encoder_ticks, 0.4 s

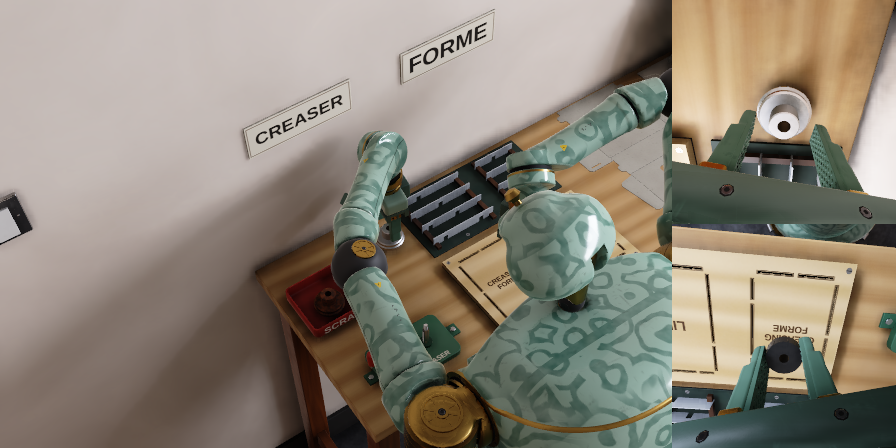R joints 131 42 -110 132 -101 91 -139, 379 -152 121, -1 0 -100, -30 96 0, 30. L joints 106 -7 -103 42 133 -100 -23, 623 -18 53, -1 -2 -100, 98 -18 0, 54. Torso joints 225. Base. Camera -413 635 1513, 57 -30 -76, -54 -84 -8
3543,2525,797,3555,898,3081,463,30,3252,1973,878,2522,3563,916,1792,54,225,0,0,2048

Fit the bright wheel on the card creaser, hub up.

3543,2525,797,3555,898,3081,463,21,3231,1969,876,2514,3541,935,1780,54,225,0,0,2048
